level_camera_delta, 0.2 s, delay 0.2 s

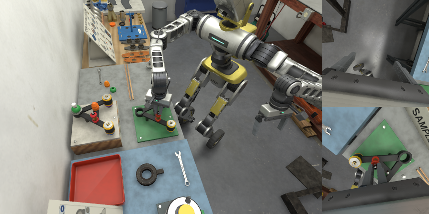R 11 704 543, 0 100 0, -95 0 30, 11. L 461 628 402, 6 97 -25, -98 0 -22, 110. Base. Camera 836, 3 78 63, 100 -3 0

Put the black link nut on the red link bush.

R499504499500500500489 B500500500
